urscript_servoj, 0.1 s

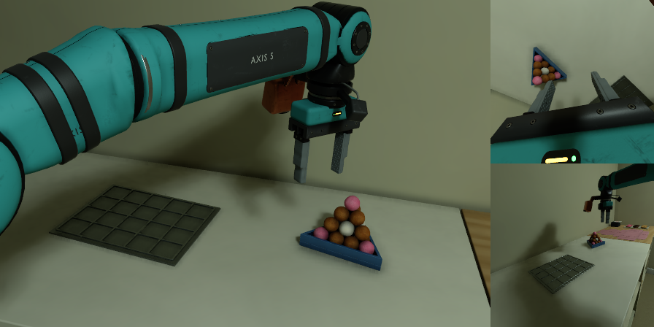R joints 10 21 68 0 91 -77, 851 -145 211, 0 0 -100, -92 40 0, 70. Camera 166 -444 558, 76 50 -42, 56 -83 5
servoj([0.1822, 0.3602, 1.1858, 0.0004, 1.5902, -1.3450])
rq_move(92)

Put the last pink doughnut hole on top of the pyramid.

servoj([0.1822, 0.3009, 1.2608, 0.0010, 1.5782, -1.3446])
